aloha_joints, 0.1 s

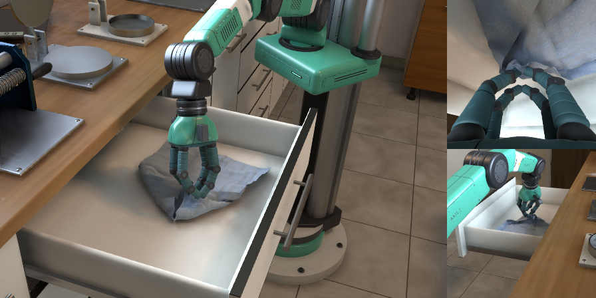R joints -27 65 41 17 57 -155, 689 398 792, 14 36 -92, -99 11 -11, 0, tips 19 -5 148, 18 9 148, -18 6 148, -18 -6 148. Torso joints 656. Camera 1143 1090 1433, -50 -67 -55, -82 57 5
[-0.479, 1.142, 0.715, 0.302, 1.001, -2.697, 0.00, 0.019, -0.005, 0.148, 0.018, 0.009, 0.148, -0.018, 0.006, 0.148, -0.018, -0.006, 0.148, 0.656]

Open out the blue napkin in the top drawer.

[-0.578, 1.118, 0.743, 0.053, 0.894, -2.479, 0.00, 0.019, 0.003, 0.145, 0.018, -0.001, 0.144, -0.018, -0.004, 0.144, -0.018, 0.004, 0.144, 0.656]
